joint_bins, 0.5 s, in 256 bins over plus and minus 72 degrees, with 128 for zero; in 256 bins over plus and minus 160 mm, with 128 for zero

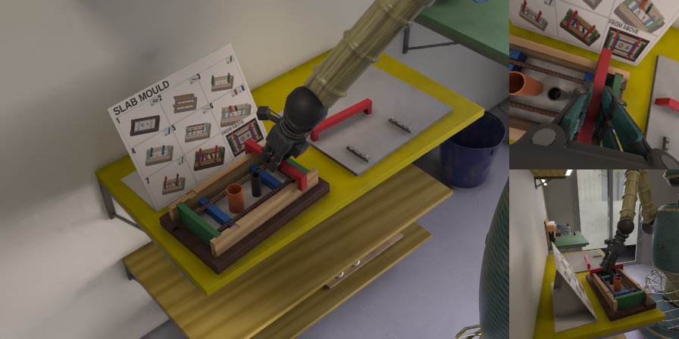R joints 151 -8 32 114 117 29 93, 697 75 96, 47 -6 -88, -14 -99 0, 16. Torso joints 404. Base. Camera -64 958 1141, 50 -54 -68, -77 -63 -7

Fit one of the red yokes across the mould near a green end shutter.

126 128 129 128 120 129 135 0 127 128 128 128
